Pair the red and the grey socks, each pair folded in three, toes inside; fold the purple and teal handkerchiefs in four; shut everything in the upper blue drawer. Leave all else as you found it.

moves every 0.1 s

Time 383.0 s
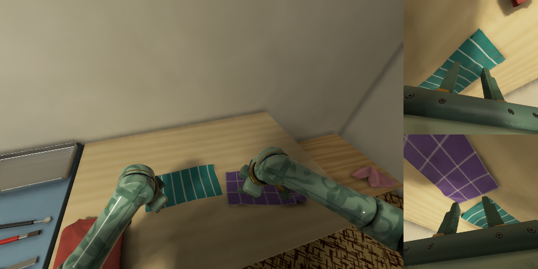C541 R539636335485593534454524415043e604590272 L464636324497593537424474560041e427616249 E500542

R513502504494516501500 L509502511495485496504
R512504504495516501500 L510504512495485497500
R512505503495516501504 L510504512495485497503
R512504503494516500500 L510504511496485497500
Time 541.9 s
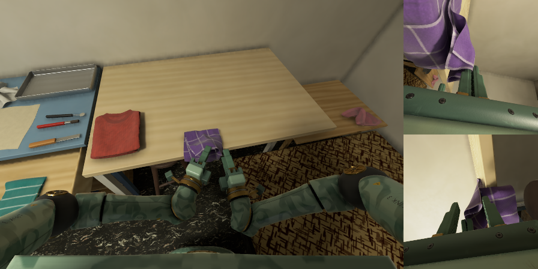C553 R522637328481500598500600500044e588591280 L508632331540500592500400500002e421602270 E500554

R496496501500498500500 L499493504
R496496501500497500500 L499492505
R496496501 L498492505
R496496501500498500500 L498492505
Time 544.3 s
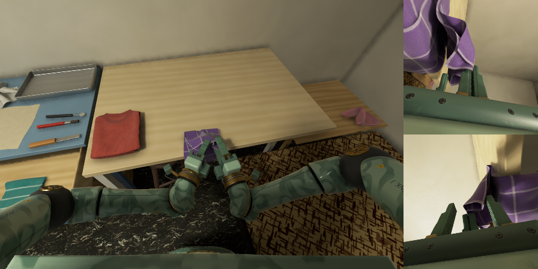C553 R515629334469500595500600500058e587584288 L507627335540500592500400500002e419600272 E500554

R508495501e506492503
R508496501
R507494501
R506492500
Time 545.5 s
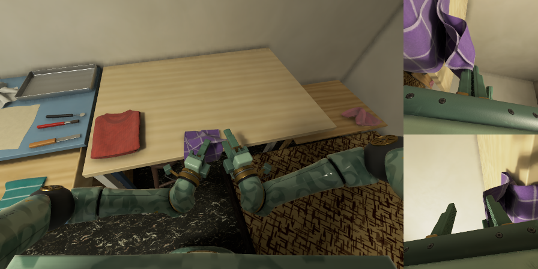C553 R521621335469500595500600500058e595576289 L507627335540500592500400500002e419600272 E500554

hold
R500501500 L501501497
R499503500 L501503494
R499504500 L501503493
R499504500 L501503493
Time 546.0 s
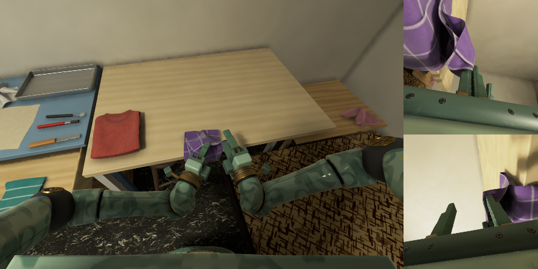C553 R521622335469500595500600500058e595577289 L507628333540500592500400500002e419600271 E500554

R499504500 L501504494
R499504499 L501504494
R499504499 L501503493
R499505500 L501503493
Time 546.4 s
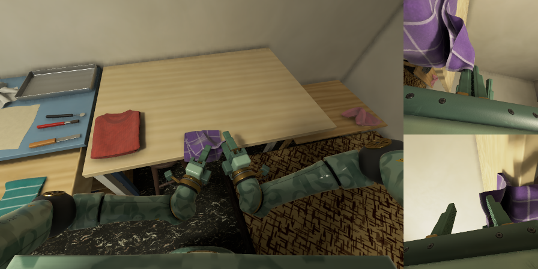C553 R521624335469500595500600500058e594578288 L508630330540500592500400500002e420602270 E500554

R499505500e496501502 L501504493e502501500
R499504499 L501504494
hold
L500500498
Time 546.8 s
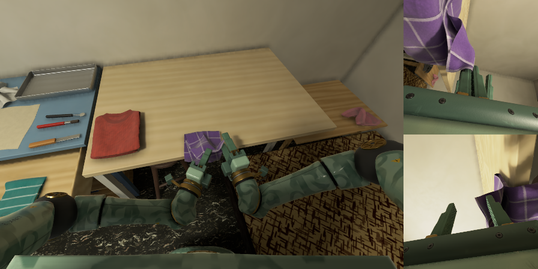C553 R520625335469500595500600500058e592579288 L508631328540500592500400500002e420602269 E500554

hold
R500500500
hold
hold
hold
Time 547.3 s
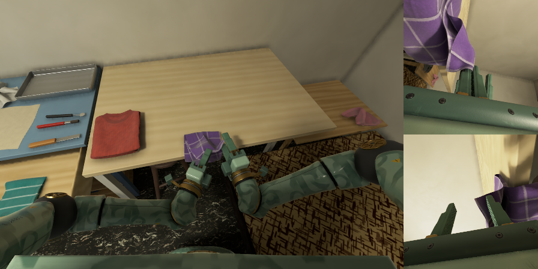C553 R520626335469500595500600500058e592579289 L508631328540500592500400500002e420602269 E500554

R499500501495498497500
R498500502489497495500
R498500503487497494500e508481507
R498501503487497494497
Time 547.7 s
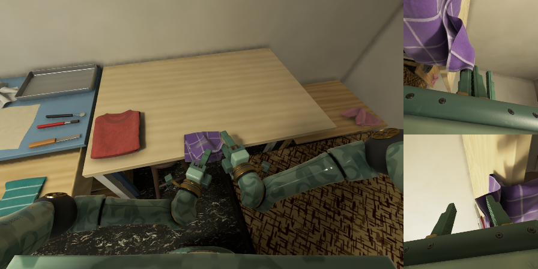C553 R520626336466517592507599485056e595573291 L508631328540500592500400500002e420602269 E500554

R498501503487497494500e507483506
R498501502487497494500
R498501502488497494500
R498502502488497494496 L500499500
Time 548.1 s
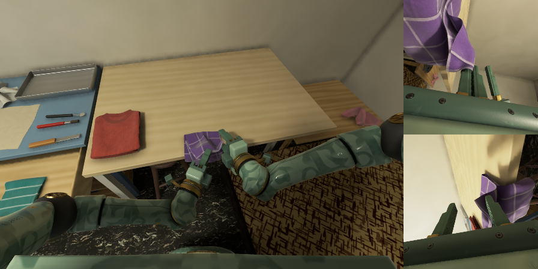C553 R519627338464537586517593467051e597565294 L508631328540500592500400500002e420602269 E500554

R498502502487497494500e503483505
R498502501487497494497e503486503
R498502501487497494500
R498502501487497495496
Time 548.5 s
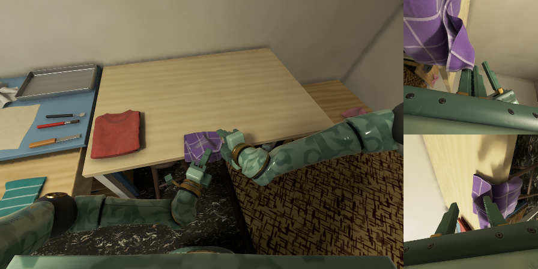C553 R518628338465556575527583451044e597558297 L508631328540500592500400500002e420602269 E500554

R498503501487497495500
R499503501487497494496e494480508
R500503500487497494500
R500503499487497494495e492481507
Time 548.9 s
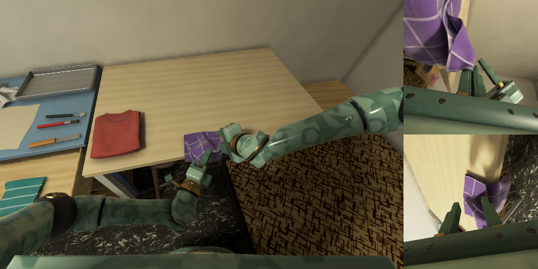C553 R518630338467572561536569437035e595549300 L508631328540500592500400500002e420602269 E500554

R499503499487497494500e493485505
R499502499488497494500e491487505
R499500499493498496500
hold
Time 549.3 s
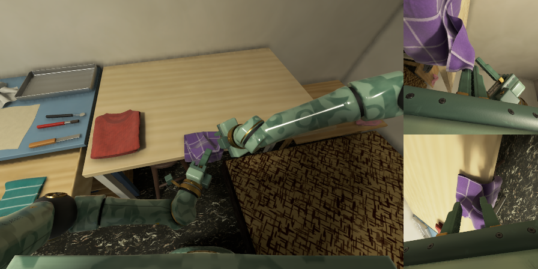C553 R517630338470582549543557430035e591543302 L508631328540500592500400500002e420602269 E500554

hold
hold
R499500500498494498500e501498500
R498501499497487495500e501495500
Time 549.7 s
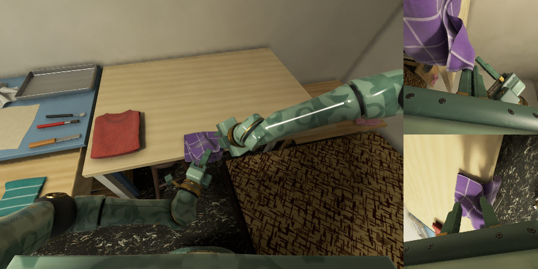C553 R517631338469584546549555432035e591543302 L508631328540500592500400500002e420602269 E500554

R498501499497485494500e498493501
R498501498496485495497e495492502
R498500498496485495500e494491503
R498500499496485494500e493492503
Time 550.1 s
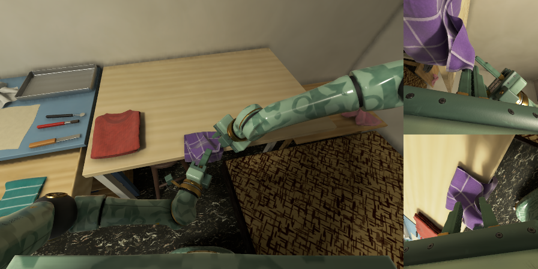C553 R516631338468588534567547443032e590539303 L508631328540500592500400500002e420602269 E500554

R498501499496484494500e492495503
R498501498497484494500e492497503
R498502498497485494500e494500502
R498501498497485495497e496504501
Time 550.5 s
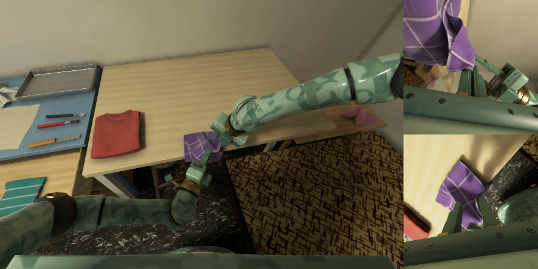C553 R515632337469593522583537458032e587538304 L508631328540500592500400500002e420602269 E500554

R498502498496485495500e497508501
R499502497496484494500e497511501
R499502498496484494500
R499503498497485494500
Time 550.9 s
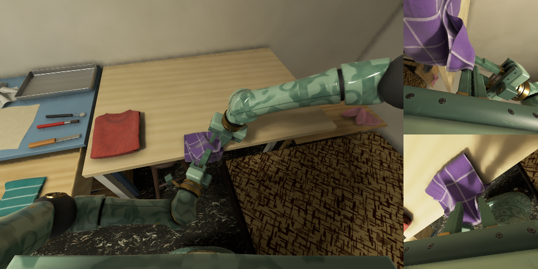C553 R515633336474596509593527477029e585542305 L508631328540500592500400500002e420602269 E500554

R499503498497485494500
R499503498497486495500
R499502498498491497497
R500501499499497499496
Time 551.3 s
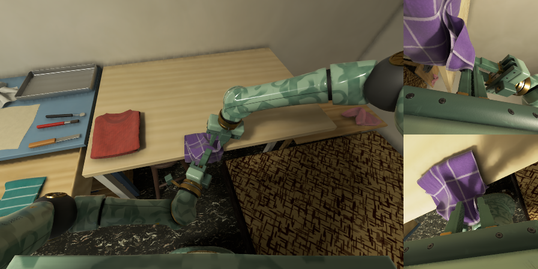C553 R514634336479598502597521492025e581544306 L508631328540500592500400500002e420602269 E500554

hold
R500499500500500500503
hold
hold
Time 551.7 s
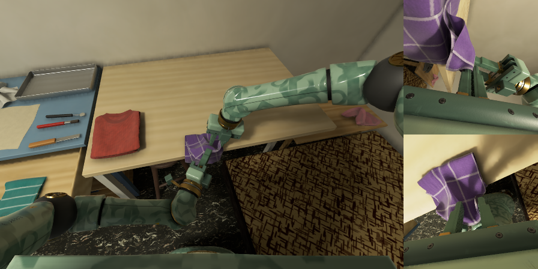C553 R514634336479598501598521492028e581544306 L508631328540500592500400500002e420602269 E500554

hold
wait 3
R502500499500500500490
R504501499500500500490
R505501499500500500490
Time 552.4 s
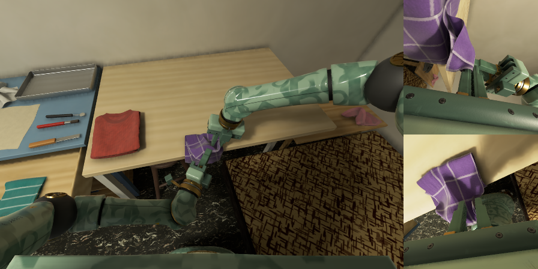C553 R515635336479598501597521492018e581544305 L508631328540500592500400500002e420602269 E500554

R505501499500500500491
R504501499501500500487
R503501499
hold
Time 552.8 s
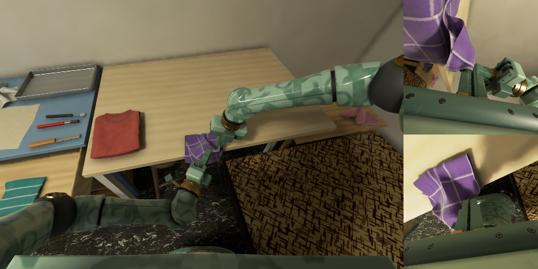C553 R517635335479598502597521492002e583544305 L508631328540500592500400500002e420602269 E500554

hold
hold
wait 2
L500500500500500500510
hold
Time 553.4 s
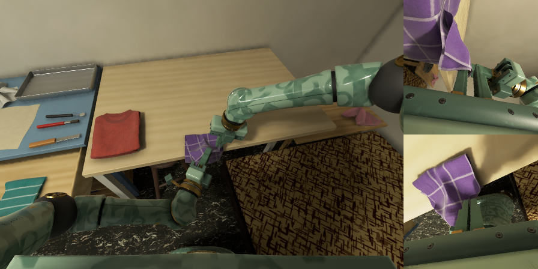C553 R517635335479598502597521492002e583544305 L508631328540500592500400500012e420602269 E500554

hold
hold
L500499499500500500512
hold
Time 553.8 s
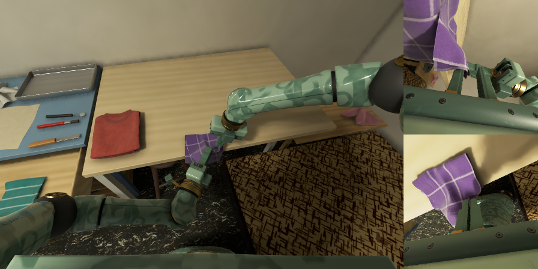C553 R517635335479598502597521492002e583544305 L508631328540500592500400500024e420602269 E500554

hold
hold
L496500496500500500503
L490500488
R500495501501500499500 L485499481
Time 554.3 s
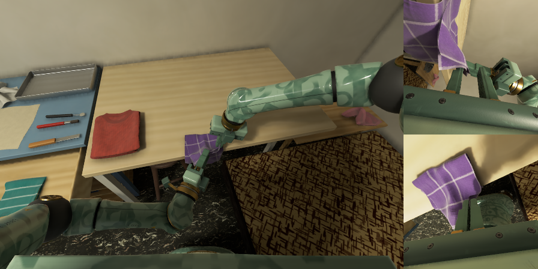C553 R517635335479598502597521492002e583544305 L505631324540500592500400500027e418602268 E500554

R499486504504500499500 L482499478
R497479507507500499500 L485498483500500498504
R497477508508501498500e497478501 L491495491499499495500
R497476509509501498500e496477501 L494493498498499492500
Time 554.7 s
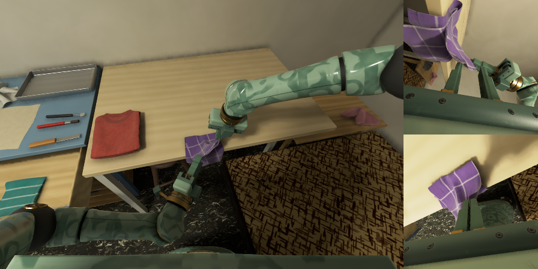C553 R516626339482597513598519494002e583537305 L499630318540500592495400502031e411602263 E500554

R497475509509500498500e497479500 L496491502497499490500
R497476508508500498500 L497489504497498489500
R497475508508500498500 L497487505497498488500
R497475509509500498500 L497487505496498486504
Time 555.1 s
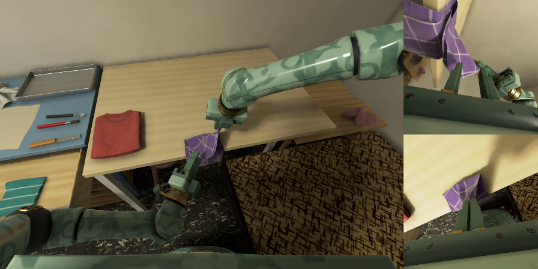C553 R515616343484595526598517496002e582529305 L498625321537497593478403506031e410602262 E500554

R497475509509500498500 L497486505495498485500
R497476508508500498500 L497486505495499485500e497499501
R497478508508500498500 L497485505496499485500e497499502
R497480508507500498500 L496485506496498484503e498500499
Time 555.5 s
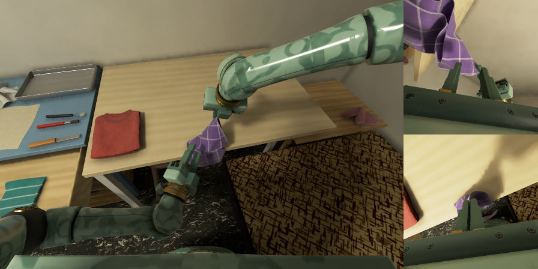C553 R513605346487592537599515498002e581521304 L496619323534496594456411512038e409601262 E500554

R497481509507500498500 L496485506495498484500
R497480510508500498500 L496484506495498483500
R497479510508500498500 L496484506495497483500
R497477511509500498500 L496485506495497484503
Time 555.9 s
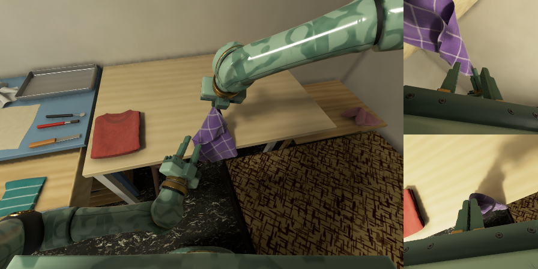C553 R512597351490587548599512499002e579516304 L495612326530495595434427517041e408602260 E500554

R496475512510500498500 L496484506495498484500
R495473512510500498500 L496484506495498483500
R495472512510500498500 L496485506495498483500e500500499
R496472513511500498500 L496485505495498483504
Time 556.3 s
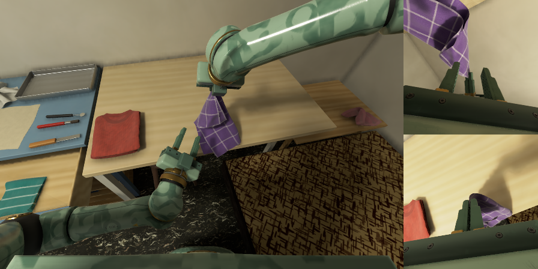C553 R510585357492579560600509501002e576511302 L493606329526496596417448520045e409603259 E500554

R496471514511500498500e491486496 L496484506496498484500
R496471514511500497500e490484495 L496485506496498484500
R495471513511500497500e492488496 L496485505495498484500
R495472512511500498500e493489496 L497487505495498485503
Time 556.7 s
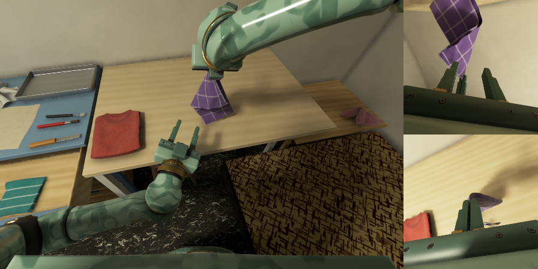C553 R508572363495569573600505502002e573504300 L491599331522497597407471521048e409604258 E500554

R496473512510500498500e493490496 L497487505496498486500
R497474512510500498500 L497488504496498487500
R496476510509500498500 L497489504496499488500
R496478509508500498500 L498489504497499489500
